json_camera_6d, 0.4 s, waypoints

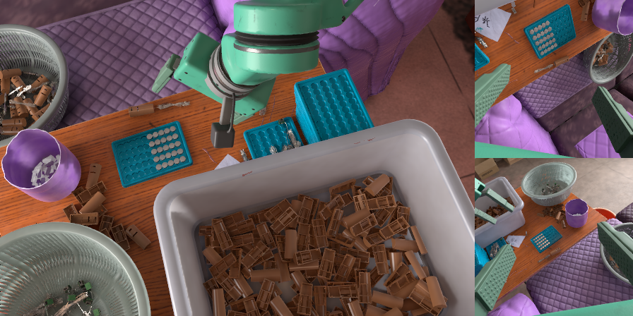R -218 -413 593, -13 97 20, -99 -14 5, 104. L -62 -83 647, -42 16 90, -85 -42 -32, 104. Camera 802, -4 -36 -93
{"right": {"position": [-0.218, -0.413, 0.593], "rotation": [-0.078, 0.195, -0.978, -0.988, -0.144, 0.050], "gripper": 0.104}, "left": {"position": [-0.062, -0.083, 0.647], "rotation": [-0.326, 0.894, -0.308, -0.849, -0.420, -0.321], "gripper": 0.104}}

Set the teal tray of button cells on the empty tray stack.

{"right": {"position": [-0.218, -0.413, 0.593], "rotation": [-0.078, 0.195, -0.978, -0.988, -0.144, 0.050], "gripper": 0.104}, "left": {"position": [-0.078, -0.081, 0.717], "rotation": [-0.629, 0.626, -0.461, -0.689, -0.723, -0.041], "gripper": 0.104}}
